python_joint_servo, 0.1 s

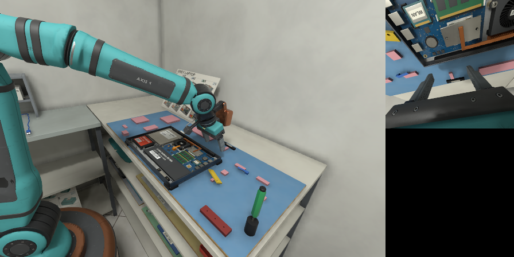R joints 11 1 111 11 45 -26, 730 -98 65, 41 6 -91, -15 99 0, 79. Camera 328 -593 431, 46 78 -43, 87 -49 5
arm.servo_j([0.191, 0.024, 1.929, 0.197, 0.788, -0.454])
arm.gripper.move(0.079)

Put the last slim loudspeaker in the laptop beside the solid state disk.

arm.servo_j([0.154, 0.120, 1.820, 0.176, 0.786, -0.396])
